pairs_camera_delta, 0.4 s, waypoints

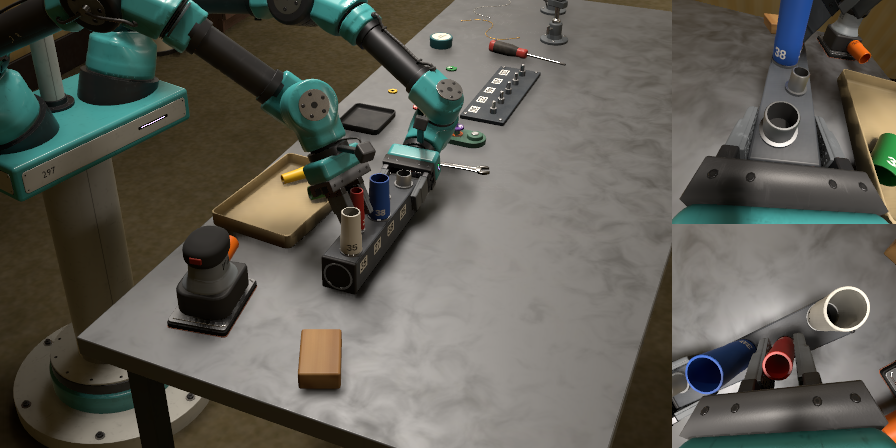R 31 -20 1463, 39 90 18, -66 41 -63, 25. L 112 -52 1613, -40 72 -56, -91 -21 36, 60. Camera 872, -2 -84 -54

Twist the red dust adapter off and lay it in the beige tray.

R: position x=-1 y=-3 z=-3 rotation rx=+0.1 ry=-11.5 rz=-7.7 grip=-25 | L: position x=-1 y=+6 z=+4 rotation rx=+1.2 ry=+0.1 rz=-0.4 grip=-10
